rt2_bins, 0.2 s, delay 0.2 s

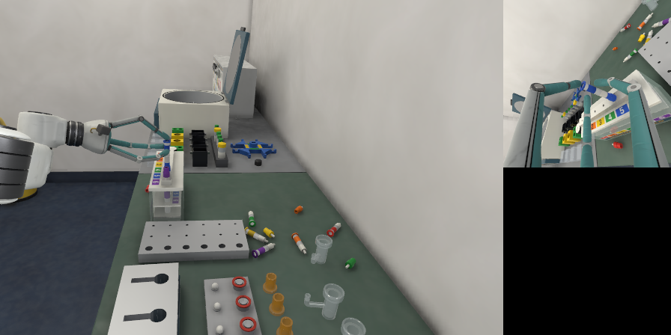R 754 -501 216, 63 -74 -24, -15 19 -97, 31, tips 0 -20 199, 20 12 200, -19 11 200. Base. Camera -43 -864 541, 91 13 -40, 17 -98 8

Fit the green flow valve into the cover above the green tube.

0 128 128 128 128 128 128 208 128 128 128 128 128 128 128 128 128 128 128 128
